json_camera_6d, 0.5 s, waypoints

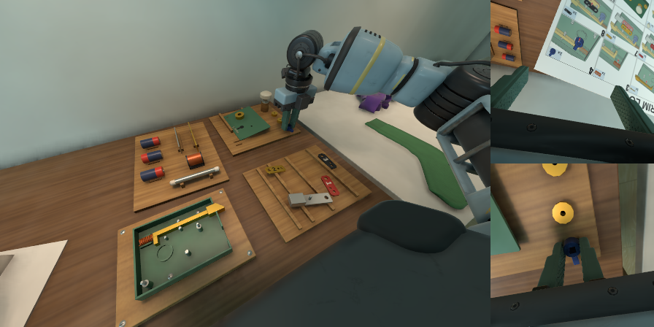R 143 -127 540, 0 68 74, 90 -33 30, 20. L -376 17 15, -19 34 92, -89 34 -30, 110. Base. Head -27 48. Camera 340, 0 -67 -74
{"right": {"position": [0.143, -0.127, 0.540], "rotation": [-0.441, -0.658, 0.610, 0.897, -0.328, 0.296], "gripper": 0.020}, "left": {"position": [-0.376, 0.017, 0.015], "rotation": [0.413, 0.878, -0.241, -0.891, 0.336, -0.305], "gripper": 0.110}, "base": [0.000, 0.000, 0.000], "head": [-0.472, 0.830]}

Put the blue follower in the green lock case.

{"right": {"position": [0.133, -0.146, 0.490], "rotation": [-0.567, -0.604, 0.561, 0.824, -0.420, 0.380], "gripper": 0.000}, "left": {"position": [-0.375, 0.017, 0.016], "rotation": [0.413, 0.878, -0.241, -0.891, 0.336, -0.305], "gripper": 0.110}, "base": [0.000, 0.000, 0.000], "head": [-0.470, 0.829]}
